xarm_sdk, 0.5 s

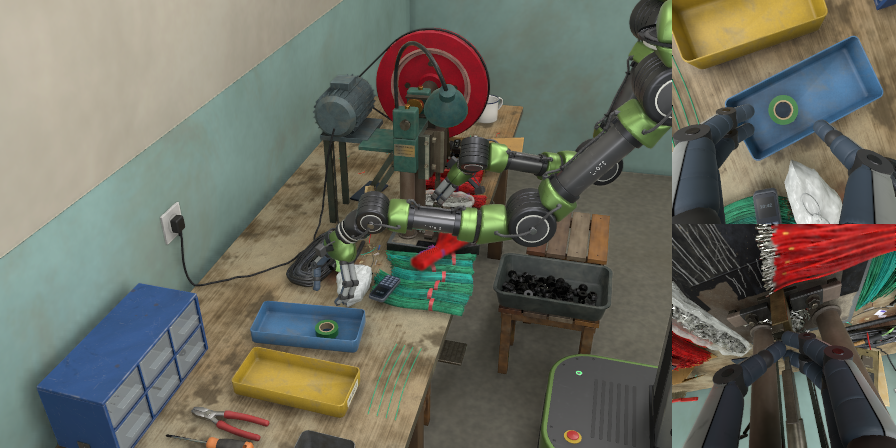R 598 -101 92, 55 -6 -83, 20 98 6, 0, tips 0 -6 145, 12 6 147, -12 5 146. L 751 392 85, 17 36 -92, 91 -42 0, 65, tips 0 42 145, 12 -40 147, -12 -41 147. Camera 216 1625 1085, 32 -79 -52, -94 -34 -6
right.set_servo_cartesian([597.7, -100.6, 92.2, 175.9, 33.4, 166.3])
right.set_gripper_position(0)
right.move_thumb(0.0, -6.3, 145.0)
right.move_index(11.5, 6.3, 146.7)
right.move_middle(-11.5, 5.3, 146.1)
left.set_servo_cartesian([751.3, 392.3, 84.6, 179.9, -23.1, 65.3])
left.set_gripper_position(441)
left.move_thumb(0.0, 42.0, 145.4)
left.move_index(11.5, -40.3, 146.9)
left.move_middle(-11.5, -40.6, 146.7)

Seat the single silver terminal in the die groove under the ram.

right.set_servo_cartesian([597.6, -103.1, 91.7, 175.9, 33.4, 166.3])
right.move_thumb(0.0, -5.0, 144.4)
right.move_index(11.5, 4.7, 145.9)
right.move_middle(-11.5, 4.8, 145.8)
left.set_servo_cartesian([751.5, 392.4, 84.3, 179.9, -23.1, 65.3])
left.set_gripper_position(445)
left.move_thumb(0.0, 42.3, 145.4)
left.move_index(11.5, -40.7, 146.9)
